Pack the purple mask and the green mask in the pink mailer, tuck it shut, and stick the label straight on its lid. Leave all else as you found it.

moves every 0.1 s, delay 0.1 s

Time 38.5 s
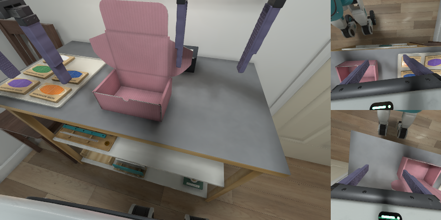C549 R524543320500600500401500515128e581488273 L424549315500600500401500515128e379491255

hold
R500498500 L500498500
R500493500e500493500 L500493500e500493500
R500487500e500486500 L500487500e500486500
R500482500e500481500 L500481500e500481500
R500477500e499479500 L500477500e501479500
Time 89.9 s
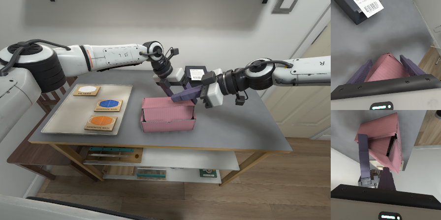C549 R505589340423558527467499406000e605515275 L521611359550586499573457446105e431539311

R499509497
R500509496
R500512495
R500517493
R500515495
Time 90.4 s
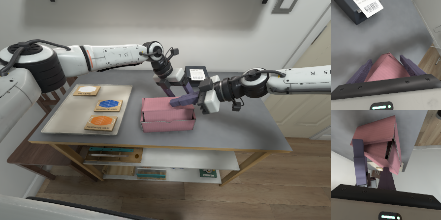C549 R504593339423557527466500406000e606519276 L521611359550586499573457446105e431540311

R500515496
R500514497
R500513499
R501512499
R501511499
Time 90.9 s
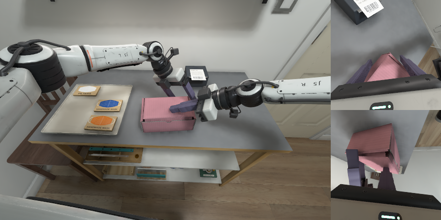C549 R504601337423557527466500406000e606524276 L521611359550586499573457446105e431540311

R500509500
R500506501
R500504500
R500502500
R500502500
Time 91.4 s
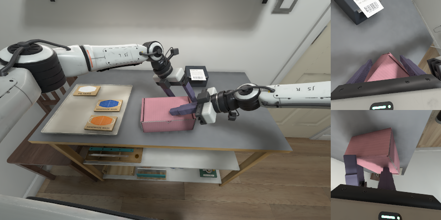C549 R504604337423557527467500406000e606527277 L521611359550586499573457446105e431540311

hold
hold
R506494499 L501491502
R514485498500500500510 L499480504
R528478501500500500508 L491467507
R541478503500500500517 L481460510499499500491
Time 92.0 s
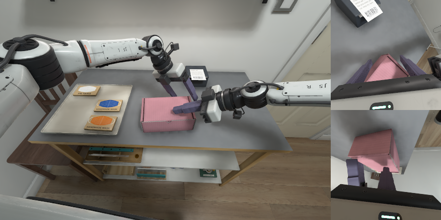C549 R509600336423557527467500406000e608525275 L520605360550586499573457446105e431538311

R551483508501500500500 L474463507493492498500
R556489513503500499514 L471472501486484497478
R553494521509499496500 L472485495480478496500
R546498528517498493510 L475495491477475495487
R534502531521498491500 L477499490477475495500e473500492
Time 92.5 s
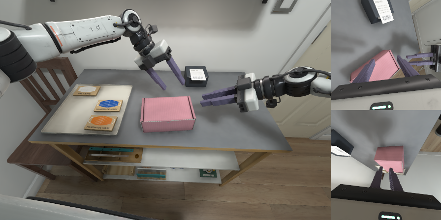C549 R537593344425557533467511406026e620524262 L506590361556583493580444479073e420531309

R523502532524499491500 L477498490477475495487e471502490
R516503531525499490500 L477498490477474495500e469505488
R512504529525499490500 L477499490477474495487e470503487
R509504529525499491500 L477499491477475495500
R509503529525499491500 L477498492477474495487
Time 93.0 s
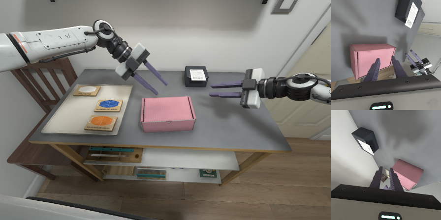C549 R547595359432551553476552418026e622533260 L494590356567573491571440538043e403533303

R509502529526499490500 L477498492477474495500
R508502528526498490500 L476498492477475495487
R509502527525498491500 L476499492476475495500
R508503527525499491500 L477499492476474495490
R503509529522500492500 L476499493477474495500
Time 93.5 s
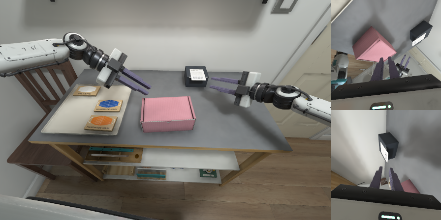C549 R552596376438530572493590456026e620554260 L480589351578562498528467590008e387534292

R497515529517500494500 L477500494479476495495
R493517523510500497500 L482506495483482496500
R491514515 L489511497489489498500
R494507507 L495509498495495499500
hold
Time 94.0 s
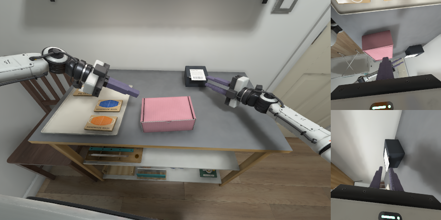C549 R551603388439519577500597476026e607574264 L471591348582557508494495600000e377535281

R500500500 L500500500500500500500
hold
R499500501
R495502507
R491503513
R489503514
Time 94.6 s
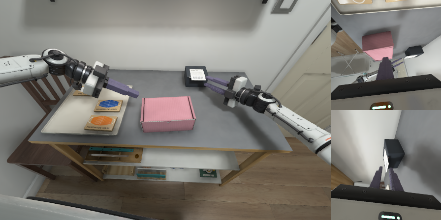C549 R550604389439519577500597476026e604574266 L470592348582557508493497600000e376535281

R491503512
R491503512
R492503511
R495502507
hold
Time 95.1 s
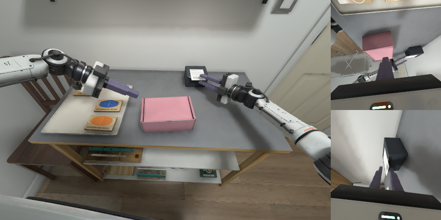C549 R544606396439519577500597476026e596575273 L470592348582557508493496600000e376535280

hold
R500500499500500500474
hold
R500500500
hold
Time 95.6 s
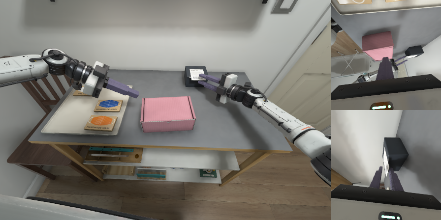C549 R543606397439519577500597476026e595575273 L470592348582557508493496600000e376535281

hold
hold
hold
hold
R500490499
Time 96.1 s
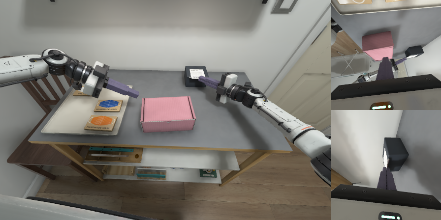C549 R543606397439519577500597476000e595575273 L470592348582557508493496600000e376535281

R500478498
R499466494
R498461490
R492468479
R485479467
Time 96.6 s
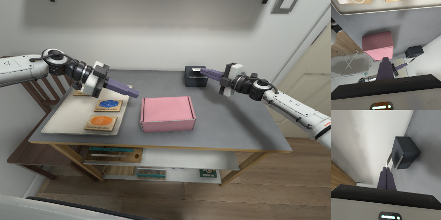C549 R543591393439519577500597476000e604567271 L470592348582557508493496600000e376536280

R479489459500499500500
R476495456
R474499456
R472501457500498500500
R470503458
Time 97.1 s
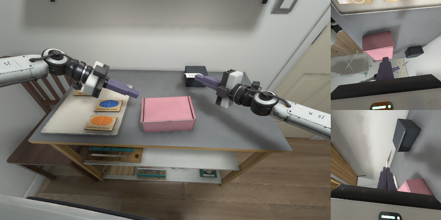C549 R531587370439519577500597476000e617557262 L470592348582557508493496600000e376536281

R469505459501497500500
R468506460502497500500
R467508461501497500500
R465509462501496500500
R466508464501496500500
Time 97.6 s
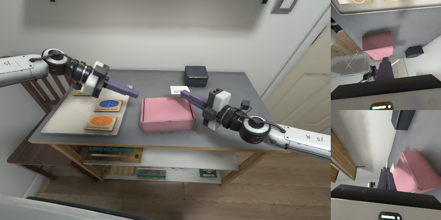C549 R513590348436518575501597478000e619558260 L470592348582557508493496600000e376535281

R472508469501497501500e493510504
R480506477501498501500e494508503
R489503488e497505501
Re499502501
R500500500
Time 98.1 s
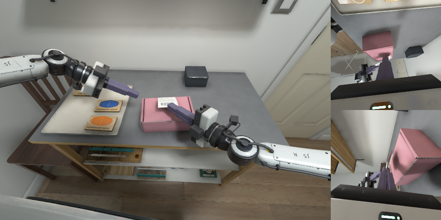C549 R502593335433516572501598479000e616564261 L470592348582557508493496600000e376536281

hold
L500500500
hold
R500505500 L506501501
R500513498 L517500503
R500517497 L531500505
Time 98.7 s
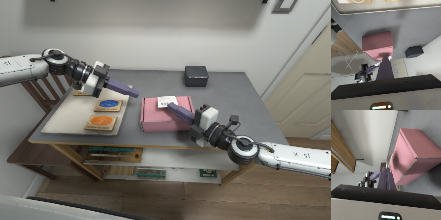C549 R502594335433516572501598479000e616564261 L471592348582557508493496600000e377535281

R500516498 L542501507
R500511498 L546504508e526495526
L545508507e527498525
L538513505
L528521504
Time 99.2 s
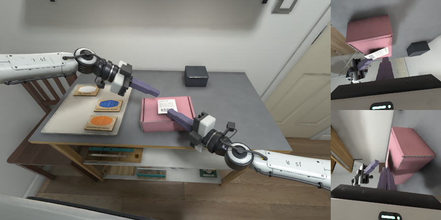C549 R502601334433516572501598479000e615569258 L493594352582557508493497600000e389535294

L517524503
L507520501
R500500500500500500513 L501513500
L499506500
hold
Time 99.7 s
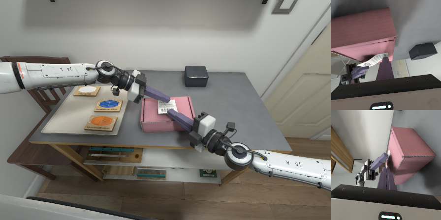C549 R502601334433516572501598479000e615569258 L502603353582556508493496600000e395540299

hold
hold
hold
R500500499
R500499497
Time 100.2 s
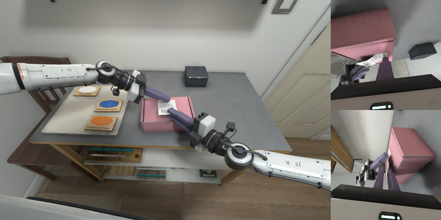C549 R502601334433516572501598479013e615569258 L502604353582556508493496600000e395541299

R500499495
R500499492
R501500488
R501500486
R501499487
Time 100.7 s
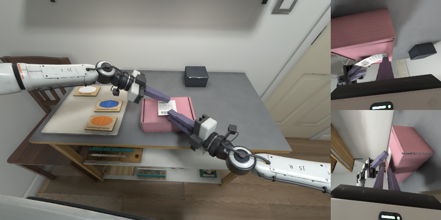C549 R503600331433516572501598479013e616569257 L502603353582556508493496600000e395541298

R501499489
R501499492
hold
hold
hold
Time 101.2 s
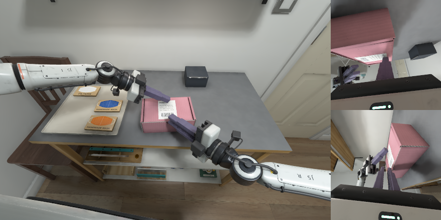C549 R503600325433516572501598479013e617569254 L502603353582556508493496600000e395541299

R509497501 L499496497
R519492502500500500506 L500489493
R529486505 L501489485
R535483509500500500525 L501497477
R536480514e518476481 L501504481
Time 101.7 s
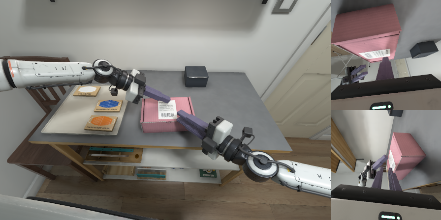C549 R513595327433516572501598479029e622565249 L502600348582557508493496600000e393538297

R535478519500500500520 L501509489
R534477522 L500509495
R534477522500500500521 L500507499
R534476521 L500504500
R533478520500501500511
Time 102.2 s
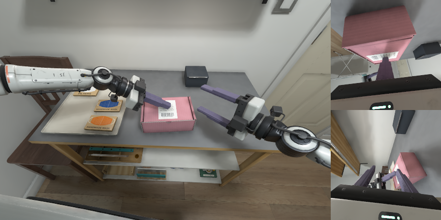C549 R530584337433517572502598479078e630554240 L502604344582557508493496600000e391538296

R528482517
R520486513 L500501500
R511493508 L500495497
L500489493
L500490486
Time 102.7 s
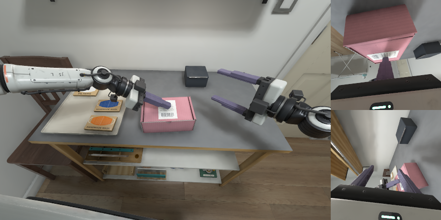C549 R543575345433517573501598479089e632552236 L502602343582557508493496600000e391538295

L501497480
L502504483
L501509490
L500510495
L500508499
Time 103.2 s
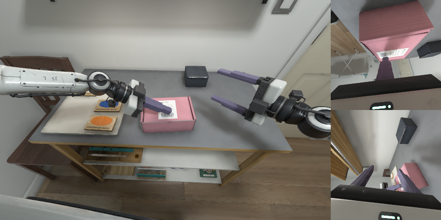C549 R543575345433517573501598479089e632552236 L503602336582557508493496600000e389535294

hold
L500502500
hold
R500500500
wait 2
L497495499
L494487499500500501513
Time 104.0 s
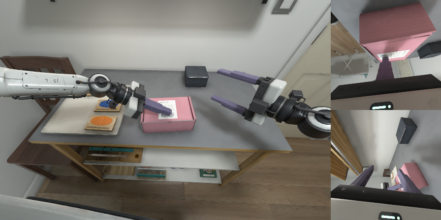C549 R543575345433517573501598479089e632552236 L503604336582557508493496600000e389536294

L485478499
L474473498500501500534
L464473497
L459475497500500500523
L457477497
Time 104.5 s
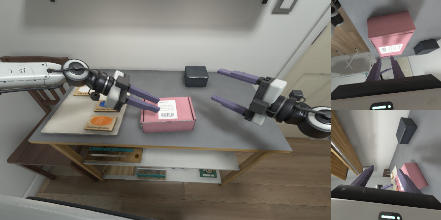C549 R543575345433517573501598479089e632552236 L489591334582557508493496600044e380531285

L456477497499501500523
L456477497
L457478498500500500514
L464482498500500500500
L474486499
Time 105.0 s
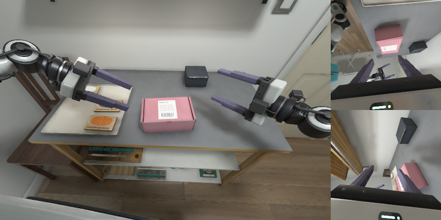C549 R543575345433517573501598479089e632552236 L465579333582557509492496600091e368532267

L486493500
hold
hold
hold
hold
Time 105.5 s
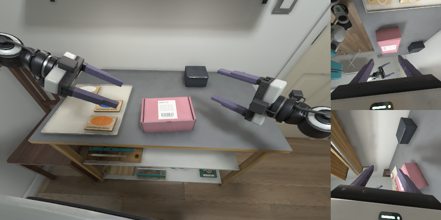C549 R543575345433517573501598479089e632552236 L460576332582557508493496600091e367533263

hold
hold
hold
hold
hold
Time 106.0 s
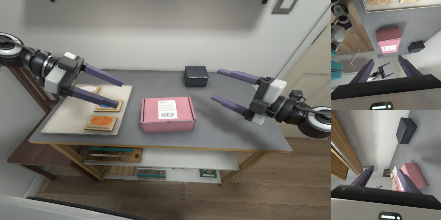C549 R543575345433517573501598479089e632552236 L460576332582557508493496600091e367533263

done
